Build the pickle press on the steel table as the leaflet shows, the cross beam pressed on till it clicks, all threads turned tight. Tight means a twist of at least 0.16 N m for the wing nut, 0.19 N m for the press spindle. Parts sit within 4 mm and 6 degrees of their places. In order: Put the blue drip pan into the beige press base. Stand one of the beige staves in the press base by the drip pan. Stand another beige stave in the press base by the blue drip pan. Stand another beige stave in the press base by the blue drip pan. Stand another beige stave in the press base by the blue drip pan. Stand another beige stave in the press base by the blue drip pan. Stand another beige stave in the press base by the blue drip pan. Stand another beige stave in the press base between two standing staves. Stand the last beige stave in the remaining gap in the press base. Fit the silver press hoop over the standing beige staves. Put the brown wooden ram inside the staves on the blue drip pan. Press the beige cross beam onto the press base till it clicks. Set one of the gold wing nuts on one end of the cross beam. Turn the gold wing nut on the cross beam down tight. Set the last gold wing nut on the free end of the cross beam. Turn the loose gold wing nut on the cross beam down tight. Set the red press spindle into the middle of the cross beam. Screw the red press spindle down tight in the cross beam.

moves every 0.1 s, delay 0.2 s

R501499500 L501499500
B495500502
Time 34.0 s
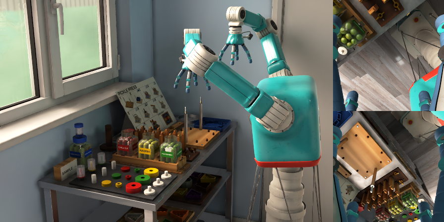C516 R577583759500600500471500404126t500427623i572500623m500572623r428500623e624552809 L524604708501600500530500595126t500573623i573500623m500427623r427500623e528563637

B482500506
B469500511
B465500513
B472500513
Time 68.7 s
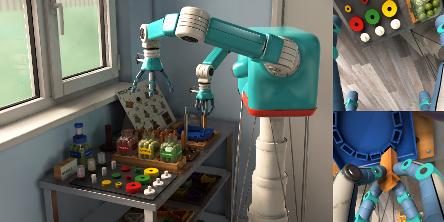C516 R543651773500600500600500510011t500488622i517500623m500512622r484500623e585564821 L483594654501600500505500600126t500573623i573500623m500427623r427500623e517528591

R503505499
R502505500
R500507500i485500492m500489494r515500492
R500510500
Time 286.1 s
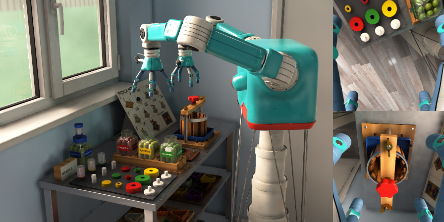C516 R518606746500600500461500592110t500438623i562500623m500562623r439500623e556547808 L483594654501600500505500600126t500573623i573500623m500427623r427500623e519535591

hold
hold
hold
hold
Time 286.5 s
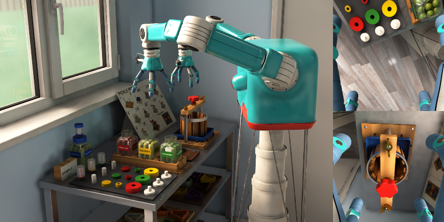C516 R518606747500600500461500592110t500438623i562500623m500562623r439500623e556547808 L483594654501600500505500600126t500573623i573500623m500427623r427500623e519535591

hold
hold
hold
hold
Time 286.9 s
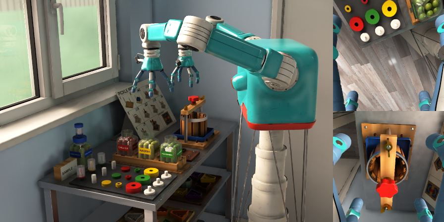C516 R518606747500600500461500592110t500438623i562500623m500562623r439500623e556547808 L483594654501600500505500600126t500573623i573500623m500427623r427500623e519535591

done
